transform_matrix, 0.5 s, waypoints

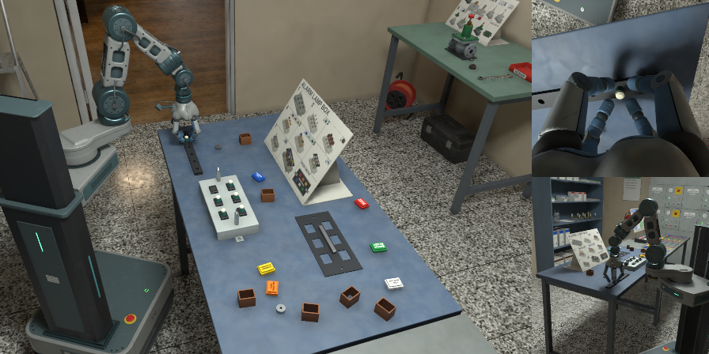R 373 -280 34, 0 0 -100, 92 -39 0, 32, tips 0 -25 158, 28 0 158, 0 27 158, -28 0 158. Base. Camera -1126 -929 1045, 78 17 -60, 23 -97 3
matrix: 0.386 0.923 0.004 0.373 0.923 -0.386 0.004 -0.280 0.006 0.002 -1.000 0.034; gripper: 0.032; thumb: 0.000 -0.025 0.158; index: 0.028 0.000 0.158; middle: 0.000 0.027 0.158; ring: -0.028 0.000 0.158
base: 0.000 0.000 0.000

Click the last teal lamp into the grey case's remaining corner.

matrix: 0.386 0.922 0.006 0.373 0.922 -0.386 0.002 -0.281 0.004 0.004 -1.000 0.033; gripper: 0.000; thumb: 0.000 -0.015 0.158; index: 0.013 0.000 0.158; middle: 0.000 0.016 0.158; ring: -0.013 0.000 0.158
